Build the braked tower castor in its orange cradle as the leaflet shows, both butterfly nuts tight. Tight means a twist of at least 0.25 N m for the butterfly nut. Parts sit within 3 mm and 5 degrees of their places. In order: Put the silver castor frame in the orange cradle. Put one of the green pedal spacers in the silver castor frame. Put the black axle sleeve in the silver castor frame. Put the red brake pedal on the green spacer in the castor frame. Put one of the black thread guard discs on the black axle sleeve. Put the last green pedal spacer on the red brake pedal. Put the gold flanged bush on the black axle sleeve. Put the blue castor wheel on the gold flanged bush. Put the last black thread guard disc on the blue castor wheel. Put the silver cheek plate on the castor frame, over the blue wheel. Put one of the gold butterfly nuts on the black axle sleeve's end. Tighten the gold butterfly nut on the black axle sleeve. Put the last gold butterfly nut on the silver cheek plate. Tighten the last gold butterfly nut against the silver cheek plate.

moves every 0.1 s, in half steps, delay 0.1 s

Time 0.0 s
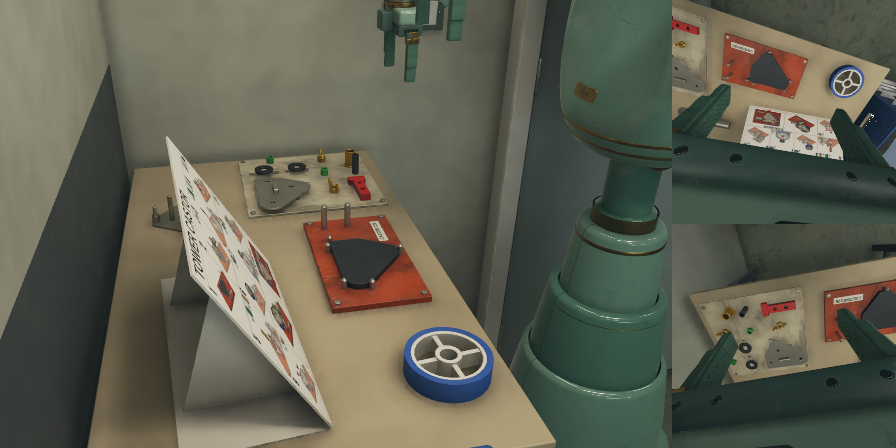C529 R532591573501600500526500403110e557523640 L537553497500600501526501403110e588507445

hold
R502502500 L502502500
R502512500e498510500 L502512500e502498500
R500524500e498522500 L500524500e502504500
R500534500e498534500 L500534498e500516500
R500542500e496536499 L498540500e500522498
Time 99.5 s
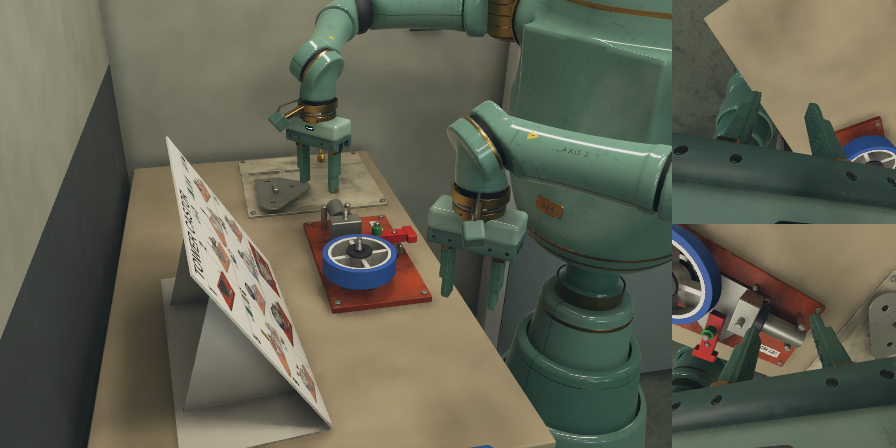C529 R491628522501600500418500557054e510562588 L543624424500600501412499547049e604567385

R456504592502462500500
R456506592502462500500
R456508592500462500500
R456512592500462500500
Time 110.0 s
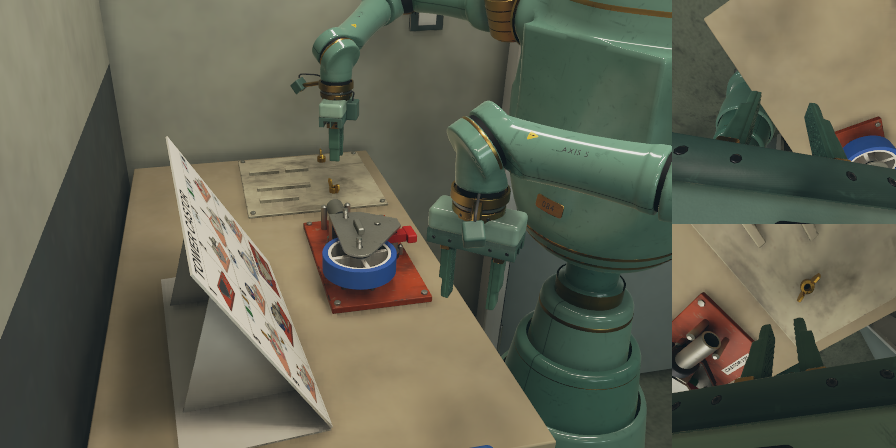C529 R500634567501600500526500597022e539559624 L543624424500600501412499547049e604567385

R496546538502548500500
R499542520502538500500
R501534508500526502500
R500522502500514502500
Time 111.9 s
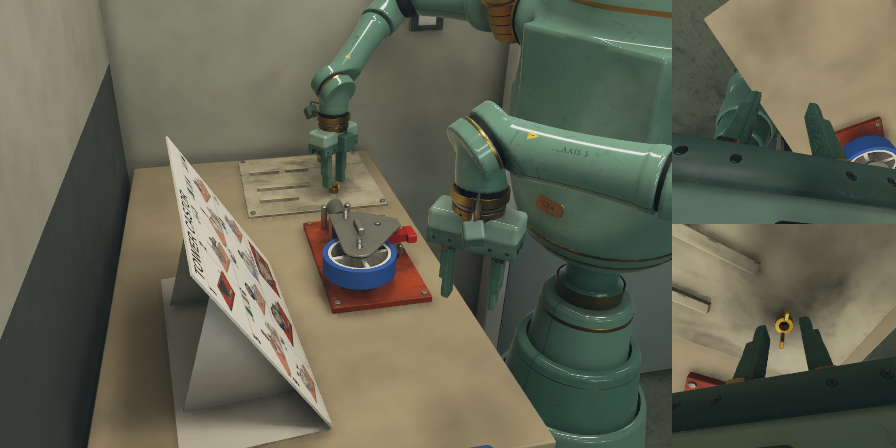C529 R499654576500600500564499577033e537562623 L542624424500600501412500547049e604567385

hold
R500502500
hold
hold
R500500500500500500466
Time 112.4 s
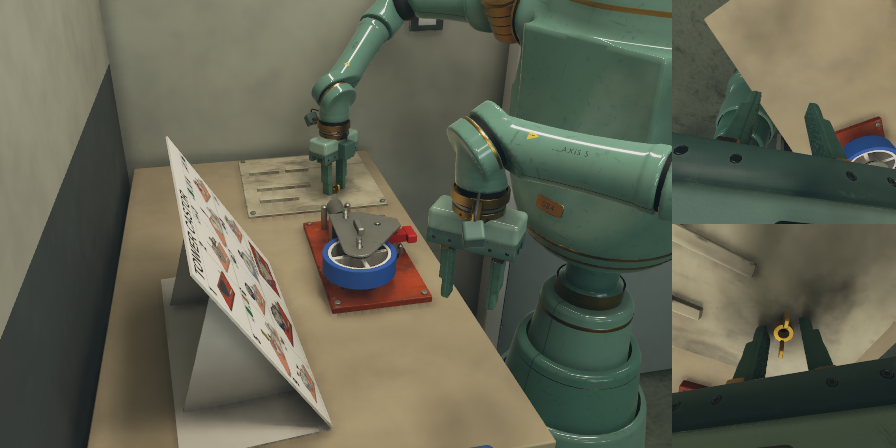C529 R499657576500600500564500577033e537563623 L543624424500600501412500547049e604567385

hold
hold
hold
R502496500500498500500
R502482500500494500500
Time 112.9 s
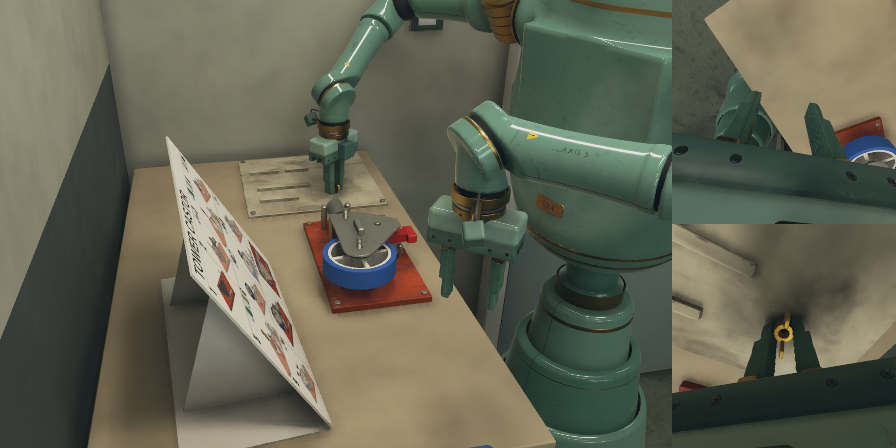C529 R499658576500600500564499577018e537563623 L543624424500600501412500547049e604567385

R500464498500486500500
R501450492500466500500
R503444484500446500500
R505444472500434500500
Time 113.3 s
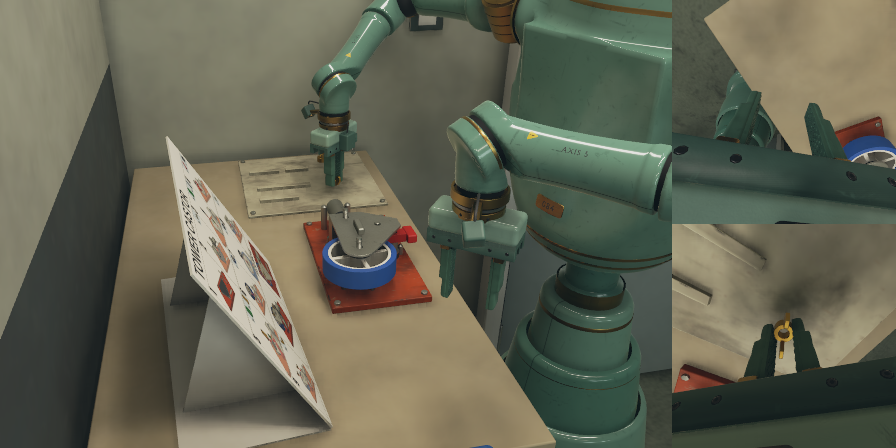C529 R499651575500600500554500584018e538561624 L543624424500600501412500547049e604567385

R505448460500428498500
R506454450500426498500
R508462442500426500500
R506468438500428500500
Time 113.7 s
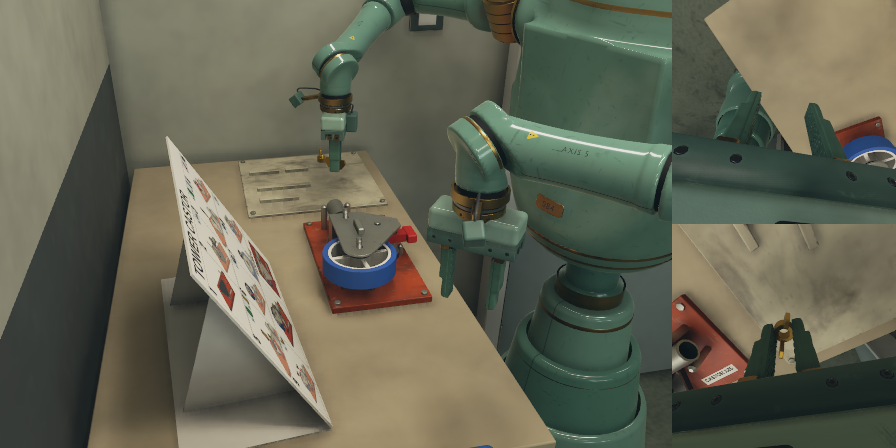C529 R500640567500600500505500600018e537560623 L543624424500600501412500547049e604567385

R509474435500426500500e461508469
R507478434500426500500e459502467
R507480432500426500500e458504463
R509484433500426498500
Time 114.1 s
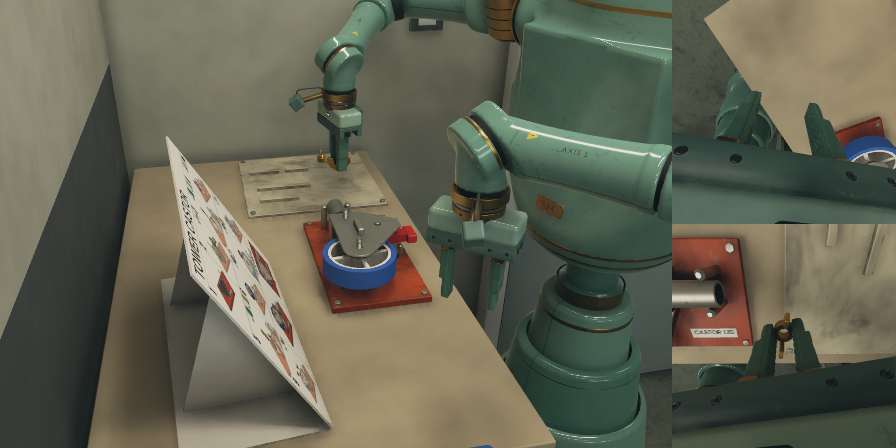C529 R502634552500600501446500584018e528562615 L543624424500600501412500547049e604567385

R509486433500426498500
R508488430498426500500
R508490430498428500500
R509492433500428500500
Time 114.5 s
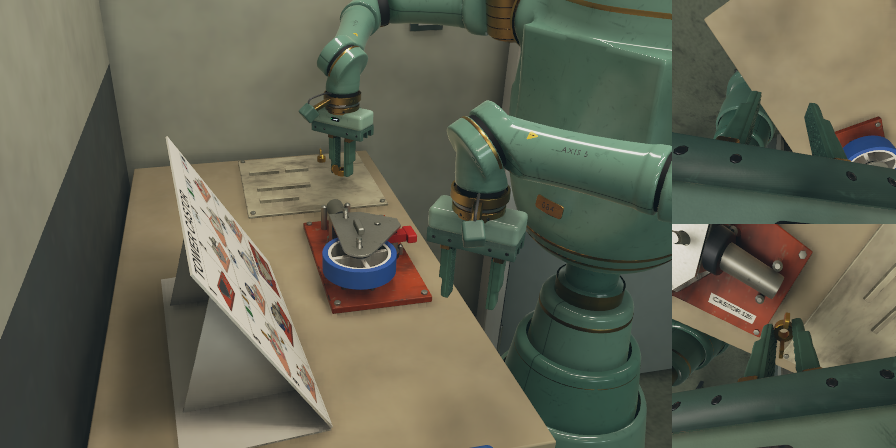C529 R503631537500600500410500544018e519563605 L543624424500600501412500547049e604567385

R510494431500426500500
R510494431500428500500
R508494430498428500500
R508496430498426500500
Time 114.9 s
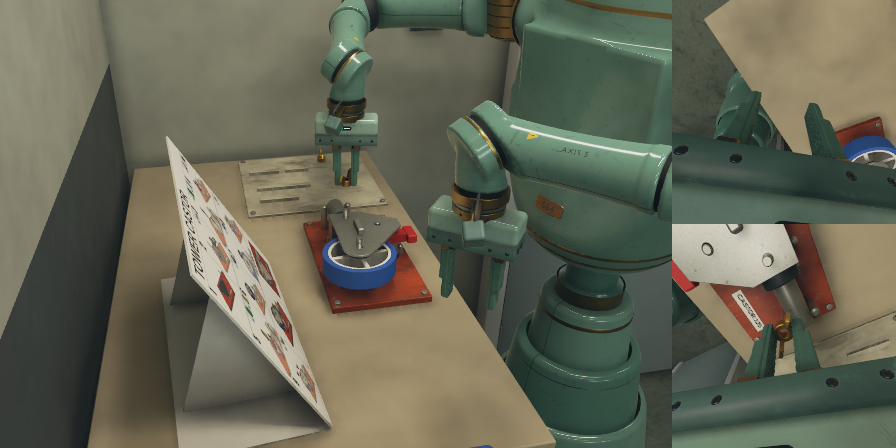C529 R505630525500600501400500498018e513563595 L543624424500600501412500547049e604567385

R510496431500426500500
R509498433500428500500
R509498433498426500500
R508498430498426500500
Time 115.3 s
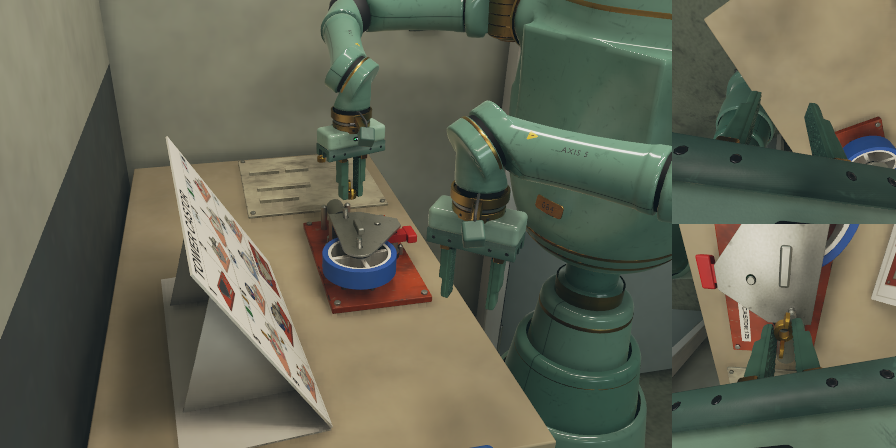C529 R507630510501600501416501447018e507562580 L542624424500600501412500547049e604567385

R508498430500428500500
R510502431500428500500
R509502435498428500500
R508502442498436500500
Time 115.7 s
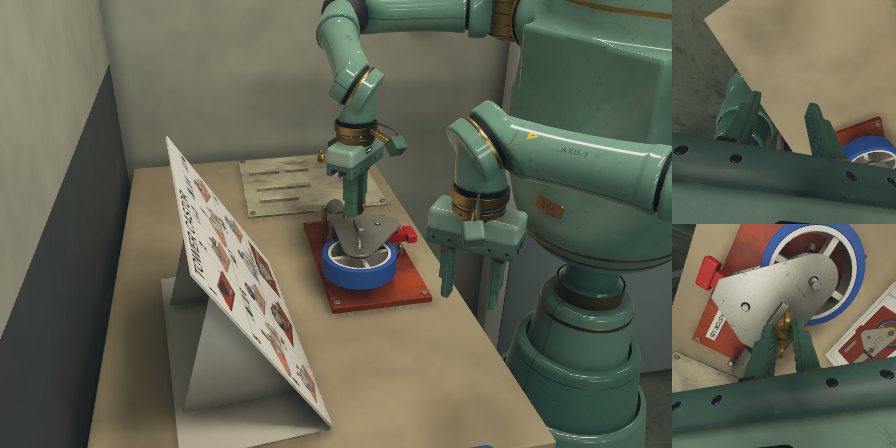C529 R508630495501600501455501411018e504560565 L542624424500600501412500547049e604567385

R506504452498450502500
R505510470500466502500
R503514484500480500500
R501512494
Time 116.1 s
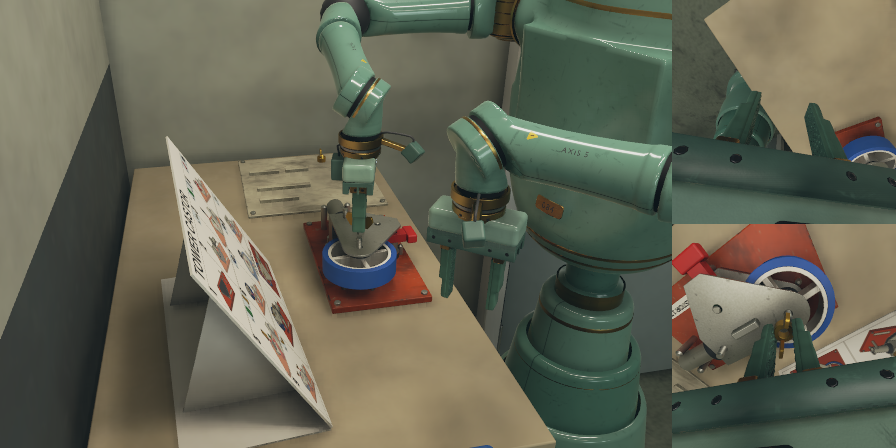C529 R510632485500600500492500400018e504559554 L543624424500600501412500547049e604567385

R502506500
R502502502
hold
hold
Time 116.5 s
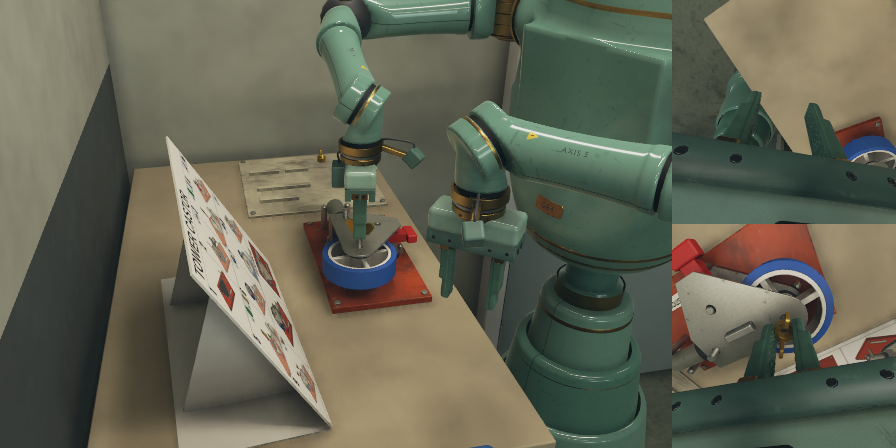C529 R510634484501600500495500400018e504560554 L543624424500600501412499547049e604567385

R500502498
R498504498500498500500
R498506500500490502500
R500506500500482502500
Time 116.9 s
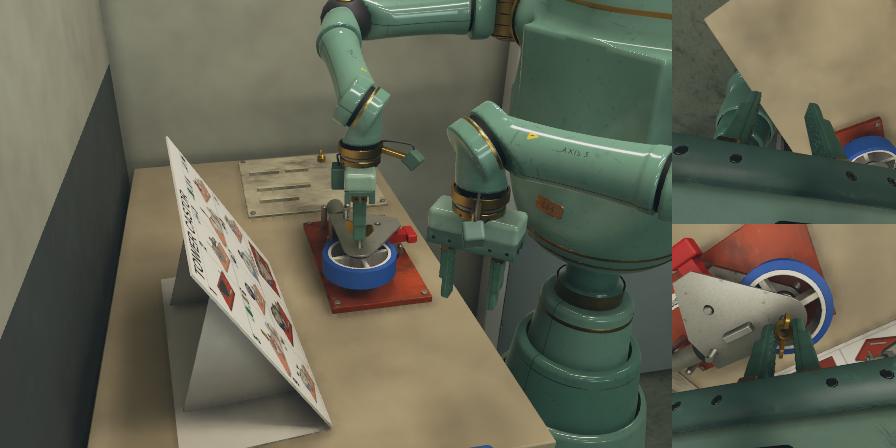C529 R509634484501600500497500400018e504560553 L543624424500600501412500547049e604567385

R502510500500478500500
R502510500500478500500
R500508500500486500500
hold
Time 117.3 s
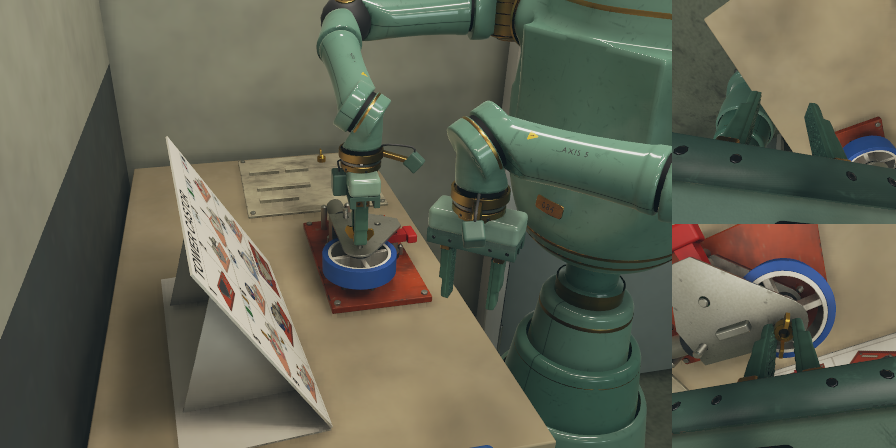C529 R510637484500600500512500401018e504561553 L543624424500600501412500547049e604567385

hold
hold
R502504500
R502510500500506500500
R500508500500544500500
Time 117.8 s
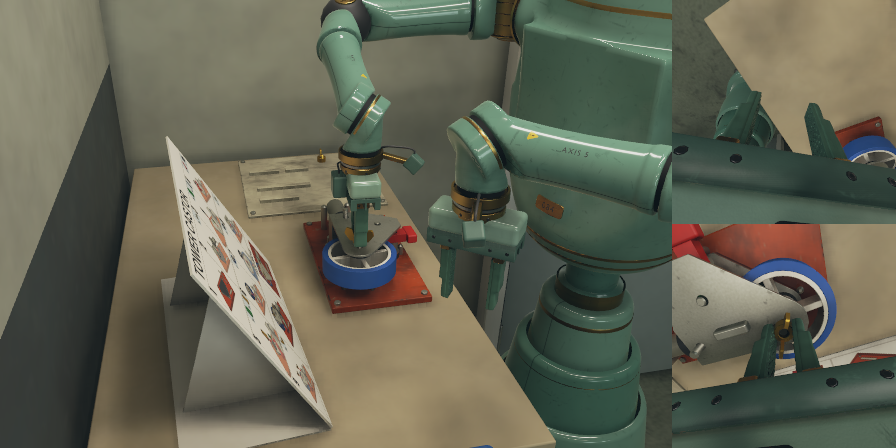C529 R510638484500600500512500401018e504561552 L543624424500600501412499547049e604567385

R500502500498586500500
R500502500498604500500
R500502500498608500500
R500502498498610500500
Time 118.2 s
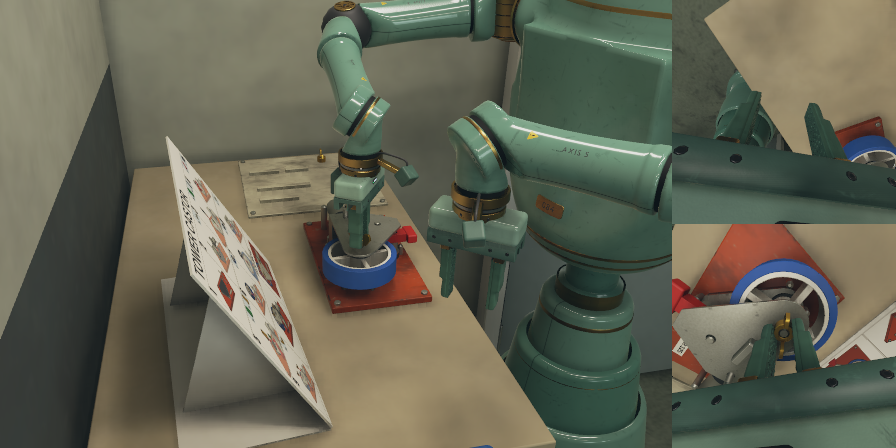C529 R509638484501600500454500411018e504564553 L543624424500600501412499547049e604567385

R500502498498610500500
R500502498498610502500
R500502498498608502500
R498502498498610500500
